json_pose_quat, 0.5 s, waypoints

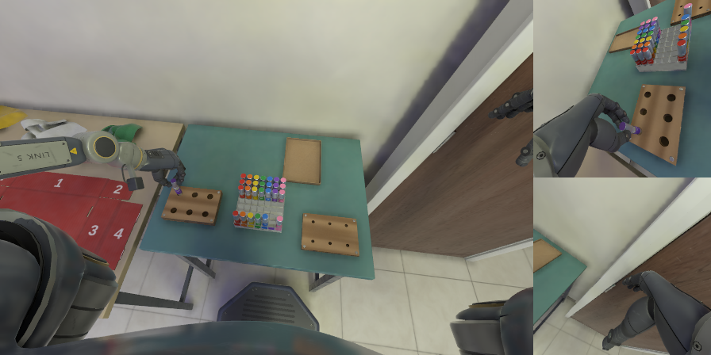R 452 -420 1210, 0 0 -100, 100 0 0, 96, tips 15 -12 123, 21 106 124, 4 106 125, -13 107 122, -28 104 102. L 409 325 954, -8 10 -99, -72 68 13, 8, tips 16 -36 124, 24 -60 125, 7 -58 125, -11 -43 56, -22 -42 51. Base. Head 7 59. Camera 101 7 1549, 51 6 -86, 12 -99 0
{"right": {"position": [0.452, -0.420, 1.210], "rotation": [0.002, -0.707, -0.707, 0.000], "gripper": 0.096, "thumb": [0.015, -0.012, 0.123], "index": [0.021, 0.106, 0.124], "middle": [0.004, 0.106, 0.125], "ring": [-0.013, 0.107, 0.122], "little": [-0.028, 0.104, 0.102]}, "left": {"position": [0.409, 0.325, 0.954], "rotation": [0.019, 0.395, -0.916, -0.061], "gripper": 0.008, "thumb": [0.016, -0.036, 0.124], "index": [0.024, -0.060, 0.125], "middle": [0.007, -0.058, 0.125], "ring": [-0.011, -0.043, 0.056], "little": [-0.022, -0.042, 0.051]}, "base": [0.000, 0.000, 0.000], "head": [0.118, 1.028]}

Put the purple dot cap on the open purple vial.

{"right": {"position": [0.451, -0.420, 1.211], "rotation": [0.001, -0.707, -0.707, 0.000]}, "left": {"position": [0.407, 0.328, 0.948], "rotation": [0.000, 0.396, -0.918, 0.000], "gripper": 0.000, "thumb": [0.018, -0.053, 0.118], "index": [0.022, -0.051, 0.121], "middle": [0.006, -0.050, 0.121], "ring": [-0.011, -0.044, 0.055]}}
